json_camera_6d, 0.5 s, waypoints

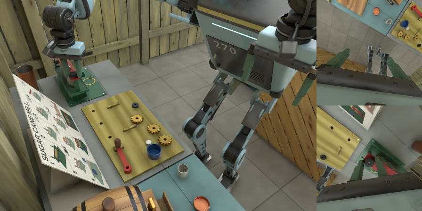R -315 -120 891, -1 74 67, -99 -10 9, 34. L 253 -42 539, -2 74 67, -73 -47 49, 110. Base. Camera 641, 2 -74 -67
{"right": {"position": [-0.315, -0.120, 0.891], "rotation": [-0.129, 0.668, -0.733, -0.992, -0.097, 0.086], "gripper": 0.034}, "left": {"position": [0.253, -0.042, 0.539], "rotation": [-0.682, 0.480, -0.552, -0.731, -0.473, 0.492], "gripper": 0.110}, "base": [0.000, 0.000, 0.000]}

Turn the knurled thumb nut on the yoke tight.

{"right": {"position": [-0.315, -0.120, 0.891], "rotation": [0.177, 0.668, -0.723, -0.984, 0.109, -0.141], "gripper": 0.034}, "left": {"position": [0.252, -0.042, 0.539], "rotation": [-0.682, 0.480, -0.552, -0.731, -0.473, 0.492], "gripper": 0.110}, "base": [0.000, 0.000, 0.000]}
